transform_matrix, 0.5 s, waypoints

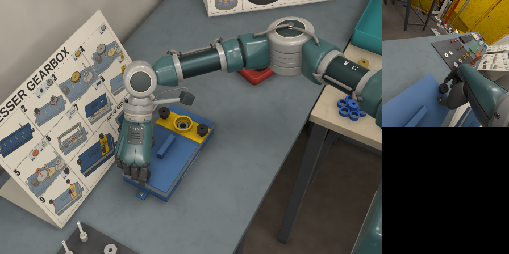R 566 4 74, 0 0 -100, -38 92 0, 22, tips 14 21 124, 15 73 125, 6 43 74, -10 40 66, -22 39 59. Base. Camera 171 486 1043, 30 -53 -79, -87 -50 0
matrix: -0.924 -0.383 -0.002 0.566 -0.383 0.924 0.002 0.004 0.001 0.002 -1.000 0.074; gripper: 0.022; thumb: 0.014 0.021 0.124; index: 0.015 0.073 0.125; middle: 0.006 0.043 0.074; ring: -0.010 0.040 0.066; little: -0.022 0.039 0.059
base: 0.000 0.000 0.000

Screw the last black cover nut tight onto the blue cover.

matrix: 0.006 -1.000 -0.001 0.566 -1.000 -0.006 0.004 0.007 -0.004 0.001 -1.000 0.072; index: 0.015 0.072 0.125; little: -0.021 0.040 0.059
